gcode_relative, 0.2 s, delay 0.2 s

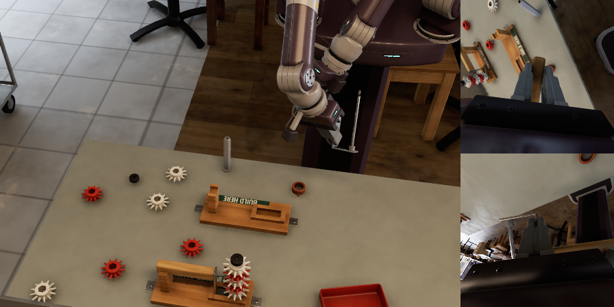R 475 -74 1081, -18 46 -87, -48 -81 -33, 3. L 387 -149 1092, 23 -44 -87, -66 58 -47, 20. Base. Camera 1476 -172 2001, -70 -10 -71, -15 99 1

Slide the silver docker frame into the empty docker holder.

T1 G91 G1 X0.0 Y0.4 Z-0.1 A0.2 B0.0 C0.1 S36.5
T2 G91 G1 X0.0 Y0.0 Z0.0 A0.0 B0.0 C0.0 S0.2
